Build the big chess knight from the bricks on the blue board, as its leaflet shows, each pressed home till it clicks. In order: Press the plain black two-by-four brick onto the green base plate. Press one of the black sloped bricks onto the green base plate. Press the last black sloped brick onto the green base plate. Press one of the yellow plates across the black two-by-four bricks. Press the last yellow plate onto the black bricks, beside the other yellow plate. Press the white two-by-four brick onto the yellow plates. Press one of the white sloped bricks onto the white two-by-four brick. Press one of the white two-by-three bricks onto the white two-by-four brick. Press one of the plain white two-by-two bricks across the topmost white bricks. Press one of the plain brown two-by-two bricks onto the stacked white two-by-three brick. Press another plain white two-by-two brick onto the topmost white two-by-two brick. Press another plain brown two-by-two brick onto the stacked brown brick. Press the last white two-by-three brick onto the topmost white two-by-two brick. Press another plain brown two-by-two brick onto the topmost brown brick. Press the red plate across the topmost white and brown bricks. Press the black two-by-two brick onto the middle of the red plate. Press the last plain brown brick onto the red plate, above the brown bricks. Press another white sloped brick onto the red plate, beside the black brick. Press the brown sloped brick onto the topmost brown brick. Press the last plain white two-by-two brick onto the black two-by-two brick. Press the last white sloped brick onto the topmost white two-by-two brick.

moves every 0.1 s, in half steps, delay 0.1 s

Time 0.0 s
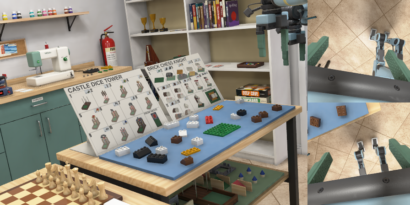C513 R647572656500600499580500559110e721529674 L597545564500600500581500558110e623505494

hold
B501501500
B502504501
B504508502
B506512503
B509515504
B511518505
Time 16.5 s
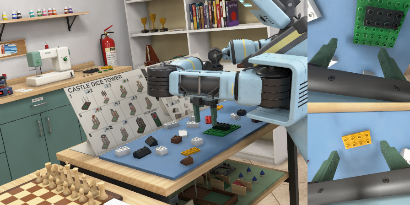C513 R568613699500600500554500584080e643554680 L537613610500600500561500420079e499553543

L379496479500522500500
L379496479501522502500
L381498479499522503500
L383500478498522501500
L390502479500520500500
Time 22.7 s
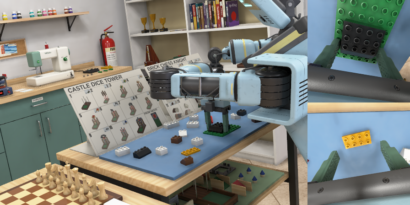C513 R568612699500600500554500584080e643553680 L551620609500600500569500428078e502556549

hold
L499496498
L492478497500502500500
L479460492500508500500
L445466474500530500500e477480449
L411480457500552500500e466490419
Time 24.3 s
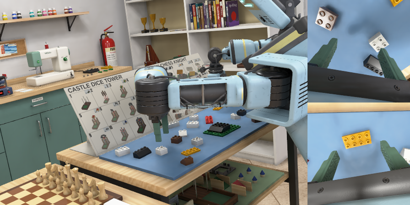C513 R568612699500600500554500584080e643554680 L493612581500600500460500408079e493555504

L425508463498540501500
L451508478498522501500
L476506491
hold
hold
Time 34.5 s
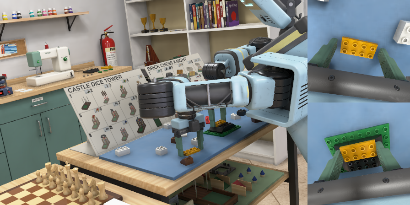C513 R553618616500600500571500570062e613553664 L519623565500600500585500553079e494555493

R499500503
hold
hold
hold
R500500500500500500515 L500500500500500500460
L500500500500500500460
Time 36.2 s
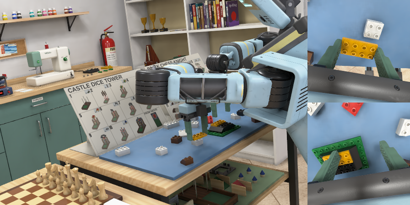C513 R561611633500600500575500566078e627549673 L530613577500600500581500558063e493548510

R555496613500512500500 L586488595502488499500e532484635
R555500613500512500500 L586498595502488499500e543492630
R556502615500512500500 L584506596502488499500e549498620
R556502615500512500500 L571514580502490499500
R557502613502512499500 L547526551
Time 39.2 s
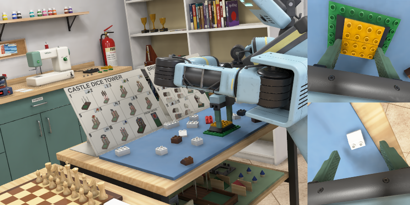C513 R599614712500600500591500542078e670554682 L559617611500600501572500569063e507548556

L502504499
L502502499
hold
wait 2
L500502500500500500515
Le501496502
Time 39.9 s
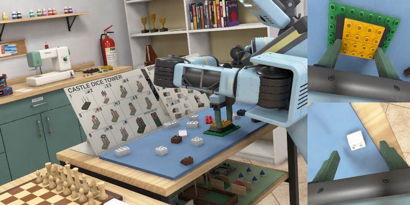C513 R599615712500600500591500542078e670555683 L559617611500600500572500569063e507548556

hold
hold
hold
hold
L501496502500502500500
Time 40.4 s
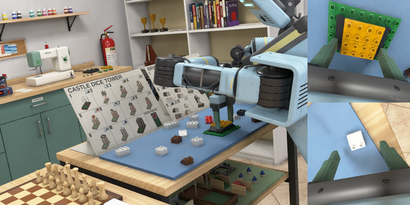C513 R599615712500600500591500542078e670554682 L559617611500600500572500569078e507547556

L492482506500506500500
L478470514500516500500
L461476526500536500500
L448488536500552500500
L442494541500560500500e497508497
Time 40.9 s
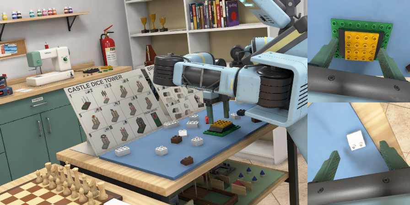C513 R599615712500600500591500542078e670554682 L553612615500600500585500553078e506546554

L440496542498562501500e499506503
L441498539498562501500e502508505
L441498539500562500500e503510507
L442496541501564502500e505512511
Re500498500 L442498541501564502500e508512514
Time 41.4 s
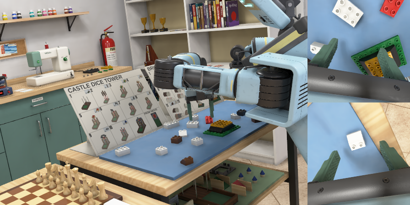C513 R599614712500600500591500542078e670555683 L536611627500600500600500498078e506549555

L442500541500562500500e511512519
Re502496499 L440498542501562502500e514510522
L441504539501562502500e516516526
L440498542503564501500e520504524
L443508539500564500500
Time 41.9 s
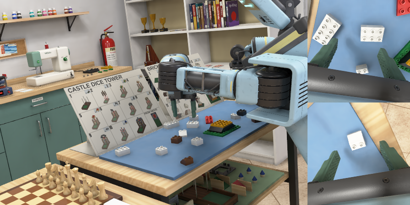C513 R598614712500600500591500542078e670554682 L520611638500600500582500442078e510552561

L444508540500560500500
L452510535501544502500
L463510525501528502500
L480508513
hold
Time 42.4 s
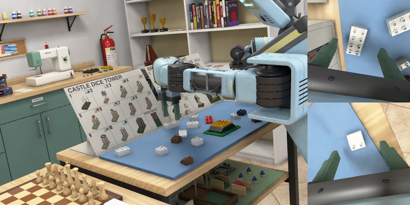C513 R599615712500600500591500542078e669554682 L507613646501600500551499414078e517556570

L501500502501500502500
hold
hold
hold
L498520501500500500470
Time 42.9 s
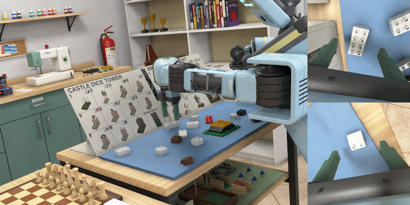C513 R599615712500600500591500542078e670554682 L507613647500600500551500414078e518556570

L497538503500502500500
L499542503
L501532502
L500516500
hold
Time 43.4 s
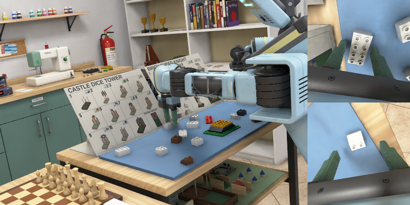C513 R599615712500600500591500542078e670554682 L507621647500600500550500414048e519561571

hold
L500500500500500500460
L500500500500500500460
L500500500500500500460
L500500500500500500467
L500496500
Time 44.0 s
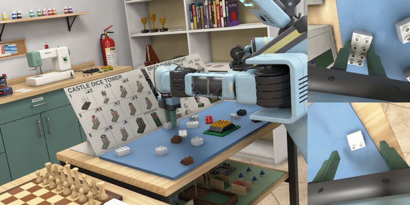C513 R599615712500600500591500542078e670554682 L507622647500600500550500414031e519561571

L505478496500498500500
L515458489500496500500
L539456474500494500500e469468470
L563464459500492500500e461464456
L577474446499490498500e462468454
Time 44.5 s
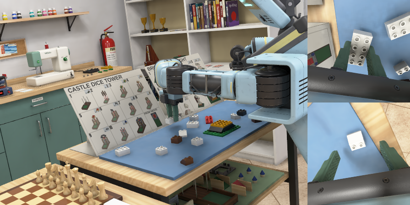C513 R599615712500600500591500542078e670554682 L511615645499600500553501415030e515557567

L591478438499486498500
L601484431499486498500
L604488429499486498500
L604494429499486498500e490484483
L603500432499486498500e495484489
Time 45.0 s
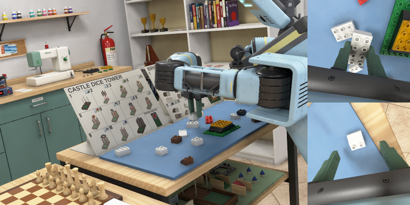C513 R599615712500600500591500542078e670554682 L536609628499600501563501422030e507550556

L590506440497488499500e500488500
L562514457497492499500
L535516476499496498500
L516510491
hold
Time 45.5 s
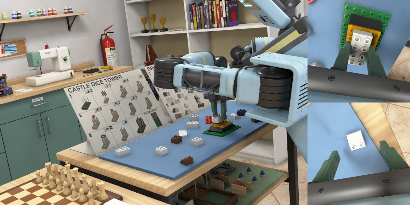C513 R599615712500600500591500542078e670554682 L555611614499600500569501428030e506548555

hold
hold
hold
R494518505500488500470 L499508498
R489536509500478500500 L501512497500502500500
R492542508500484500500 L503508501
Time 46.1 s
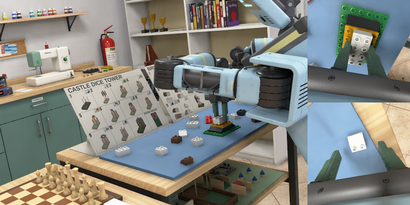C513 R598617713500600500588500548065e669555683 L556612614500600500569500428030e506549555

R497536503 L502504505
R498522501500498500500 L501504506
L496502502
L497504497
L500506496
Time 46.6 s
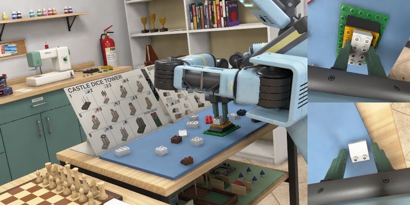C513 R597623713500600500585500552048e667558683 L556613614500600500569500427030e507550556

L500520496
L499534498
L500534500
L499528498
R499502503 L499516498
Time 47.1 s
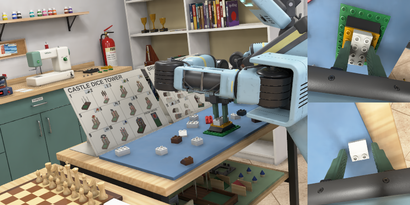C513 R597623713500600500585500552048e667558683 L556614614500600501569501428030e506550555

L499506498
L499504498
hold
hold
R500500500
R500500500500500500460 L499502498498500501517
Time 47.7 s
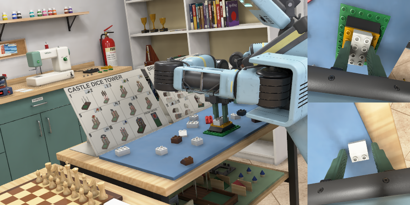C513 R597623714500600500585500552048e667558683 L556614614500600501569501428030e506551555

R500500500500500500460
R500500500500500500461
hold
R499498498 L500496500
R495482489500504500500 L495476498
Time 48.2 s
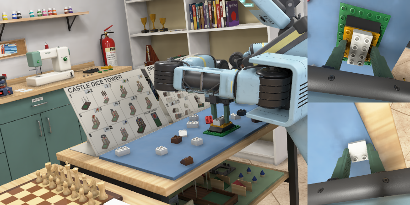C513 R597623713500600500585500552031e667558683 L556614614499600500569501428047e506551555

R489464474500510500500 L480458494
R474462437500524500500e502490499 L439464481500504500500e474480450
R461468402500538500500e493480499 L400482468499508498500e461494423
R452474388500546500500e479476498 L382494461499508498500e461506412
R451478384500548500500e469480499 L380500461500508500500e464506415
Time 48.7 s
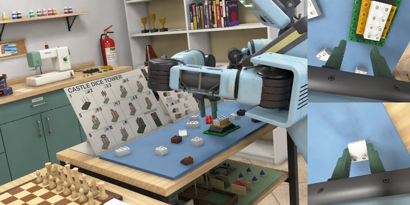C513 R591615697500600501595500532030e667555683 L540606609500600500566500425047e501547545

R452484383498548501500e460486498 L380504461500506500500e472508418
R452482383498548501500e453484497 L381502463501506502500
R452486381498548501500e442484493 L380506461499508503500
R452486383500548500500e434482490 L380506461498508501500
R452488383500548500500e425484485 L380508461500508500500
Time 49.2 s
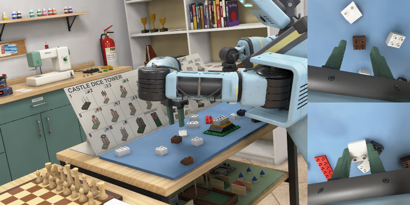C513 R578610665500600501599500487031e655549682 L507608598500600500561500421047e494550524

R450486382499548503500e418480478 L381508463501508502500
R452490381499550503500e418480473 L380512461498508501500
R452490383498550501500e412480465 L380510461500508500500
R452494383498548501500 L383512464501508502500
R455496389498544501500 L391516466501506502500
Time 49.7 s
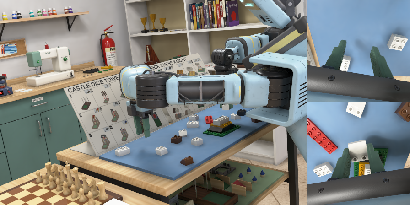C513 R565607633500600500583500444031e632544675 L474610588501600500555500416047e493553513

R464504415501530502500 L416516474501504502500
R477512449501516502500 L447512484
R491510475498508501500 L475506494499502503500
hold
R500500500
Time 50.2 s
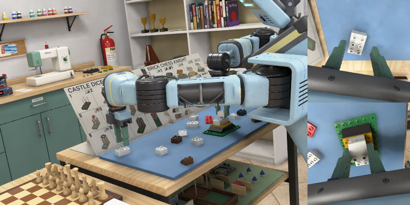C513 R558608616500600500570500429030e617543666 L458613582500600500552500414047e492556513

hold
L499504503
R500506500 L500522504
R500512500 L501540506500502500500
R501510502 L500540504
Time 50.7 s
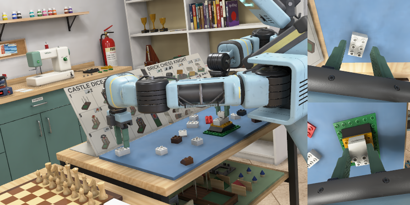C513 R558609616500600500570500429031e617544666 L458616583500600500552500414047e492556514

R501506506 L501532502
R498506505 L500518500
R496506502
R497504499
R498506496
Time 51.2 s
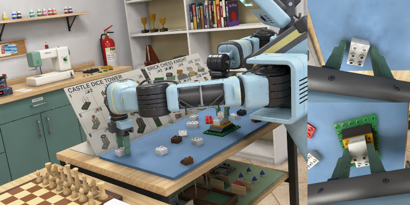C513 R558610616500600500570500429030e617544666 L458622583500600500551500414047e492560514

R498516496
R499526498
R500522500
L498502501
R500514500
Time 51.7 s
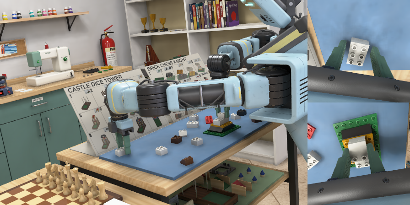C513 R558610616500600500570500429031e617545666 L458622583499600500551500414047e492560514

R499506498
hold
hold
hold
hold
R499504498500500500517 L500500500500502500460
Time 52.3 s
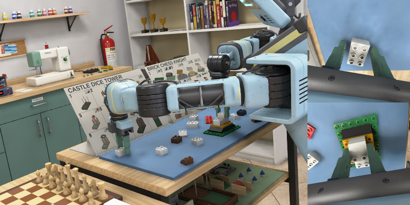C513 R558610616500600500570500429030e617545666 L458622583500600500551500414047e492560514

L500500500500502500460
R498502501 L498500501500500500460
L500500500500500500469
R500500500
hold
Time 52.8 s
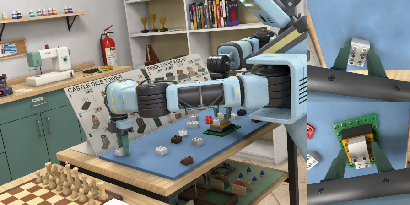C513 R558611616500600500570500429047e616545666 L458622583500600500550500414031e492560514

R500486500 L503492501
R503460501e507472497 L511474504500498500500e501482497
R528452514500512500500 L538462512500496500500
R570466534500528500500 L575462521500494500500
R597490551500540500500 L601466530499494498500
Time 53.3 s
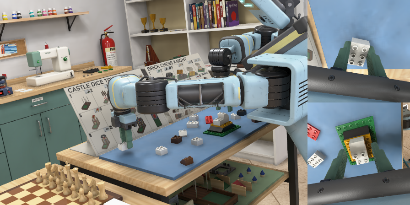C513 R563603618500600500565500424047e619541667 L464616585499600500552500415031e492557514

R606508556500544500500 L610472532499492498500e502482504
R607520558500544500500 L613476533499492498500e503478516
R608528555500544500500 L613478533501492497500
R605534554500544500500 L614480535501492497500
R602536553499544498500e624528517 L613482533499492498500
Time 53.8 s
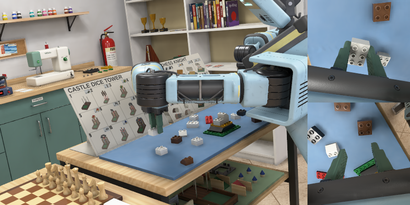C513 R591607634499600500530501405047e649541679 L494609594500600500558500419031e493552516

R585534543499536498500e605520506 L613482533500492500500e507480550
R559530529500522500500 L616482534500492500500e512480556
R531520517 L613484533499492498500e516480561
R512510508501502497500 L613486533499492498500
L613488533500492500500
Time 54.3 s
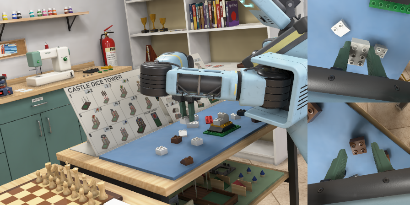C513 R608615642500600500508500400047e674547681 L525605603500600500564500424031e496548530

R497498499500500500500 L613488533502492499500
L600496528501492497500
R500500500 L578504522e529492555
L548516514500498500500
L520526506
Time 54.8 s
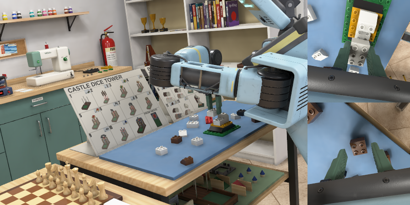C513 R608615642500600500507500400047e673547681 L551603610500600500569500427031e503545548

L503526501
hold
hold
hold
L503506501
L504510500
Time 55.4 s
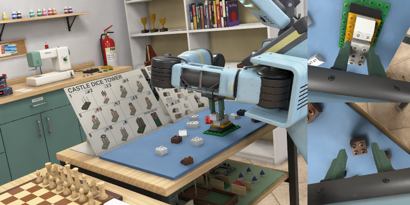C513 R608615642500600500507500400047e673547681 L552607611500600500569500428031e504546551

L506508504
L505504506
L500504504
L496502502
L497502497
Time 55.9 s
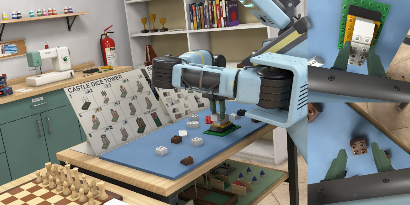C513 R608615642500600500507500400047e673547681 L553608611500600500569500428031e505547552

L498504496
L499514498
L500524500
L500522500
hold
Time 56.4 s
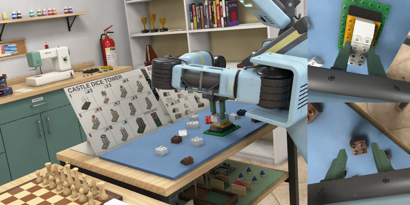C513 R608614642500600500507500400047e673547681 L553609611500600500569501428031e505548552

L499512498
L499504498
L500502500
hold
hold
hold
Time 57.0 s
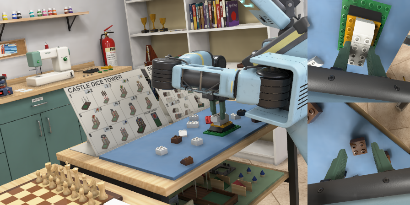C513 R608615642500600500507500400047e673547681 L553609611499600500569500428031e505548552

L500502500499500498517
hold
hold
hold
L497488499
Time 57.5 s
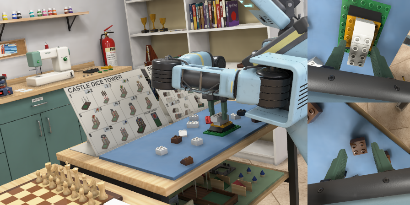C513 R608615642500600500507500400047e673547681 L553610611500600500569500428048e505548552

L497466497
L479460478501502502500e490474472
L450476446500506500500e467486431
L429496424500510500500e458500405
L421510417500512500500e460510395
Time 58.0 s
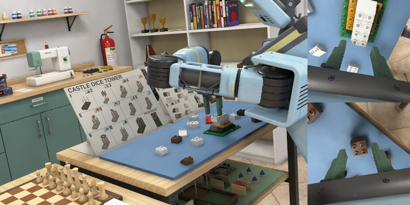C513 R608614643500600500507500400047e673547681 L546603603500600500567500426048e501545544

L427520419500510500500
L433530427500510500500
L447542440497508499500
L467540466498504501500
L485528487
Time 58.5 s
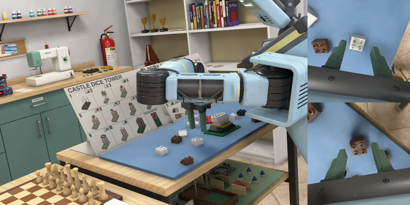C513 R608615642500600500507500400047e673547681 L529611584500600500560500420048e493551517

L497514497
L500502500
L500500500500502500500
hold
hold
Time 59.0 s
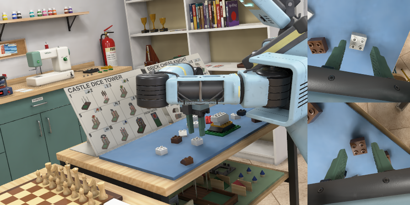C513 R608615642500600500507500400047e673547681 L528613584500600500559500419048e493553515

L498520501
L497540503e499512503
Re500502500 L497542503
L498532501
L501520497e500506500
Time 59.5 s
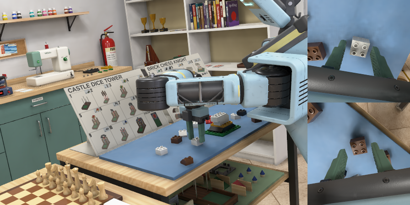C513 R608615642500600500507500400047e673547681 L527621584500600500559500419048e493555516

hold
hold
L500502500
L500500500500500500460
L500500500500500500460
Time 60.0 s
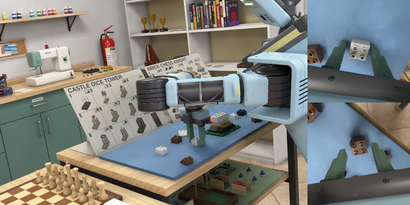C513 R608615642500600500507500400047e673547681 L527622584500600500559500419045e493556516

L500500500500500500462
hold
L500496500
L503474503
L509450509500498500500
